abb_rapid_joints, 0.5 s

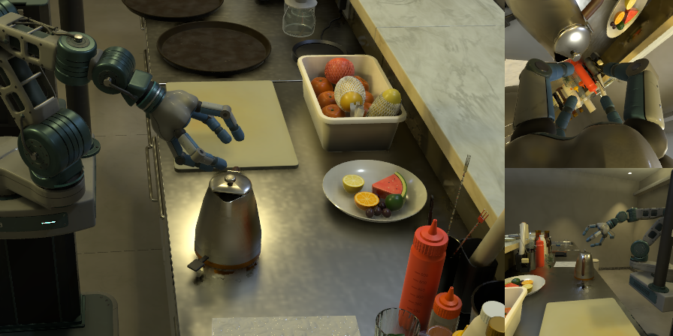R joints -48 -4 -41 143 -22 25 -6, 282 453 266, 18 78 -60, 13 59 80, 74, tips 0 -47 158, 46 0 157, 0 46 157, -46 0 157. Torso joints 536. Camera 1668 256 1169, -82 15 -56, 15 99 5
MoveAbsJ [-47.9,-4.2,-40.7,143.4,-21.8,25.2,-6.2], vmax, fine, tool0;
g_MoveTo 74.3;
Set_thumb [0.0,-47.0,157.7];
Set_index [46.3,0.0,157.2];
Set_middle [0.0,46.3,157.2];
Set_ring [-46.3,0.0,157.2];
Set_torso [536.2];

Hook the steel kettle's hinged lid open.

MoveAbsJ [-49.7,-3.0,-31.3,143.3,-18.7,16.4,-8.9], vmax, fine, tool0;
g_MoveTo 74.9;
Set_thumb [0.0,-47.4,157.0];
Set_index [46.7,0.0,157.3];
Set_middle [0.0,46.7,157.3];
Set_ring [-46.7,0.0,157.3];
